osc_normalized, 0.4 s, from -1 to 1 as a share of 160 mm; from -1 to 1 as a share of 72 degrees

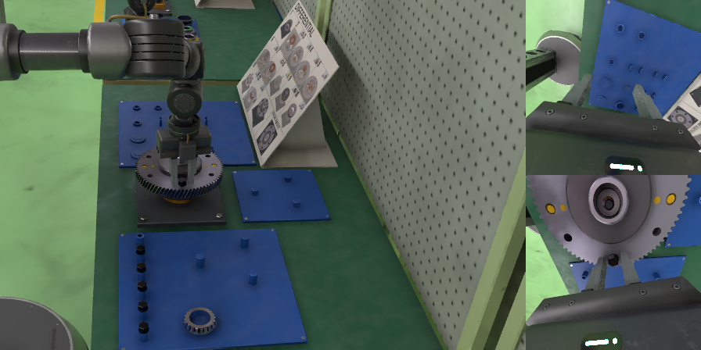R 514 -121 104, 0 0 -100, 99 16 0, 27. L 431 300 161, 0 0 -100, 100 4 0, 75. Base. Camera 396 -1419 987, 19 81 -55, 98 -17 9

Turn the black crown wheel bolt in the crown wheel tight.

[0.001, 0.001, -0.002, -0.001, 0.002, 0.715, 0.51, 0.000, 0.000, 0.000, 0.000, 0.000, 0.000, -0.36, 0.000, 0.000, 0.000]
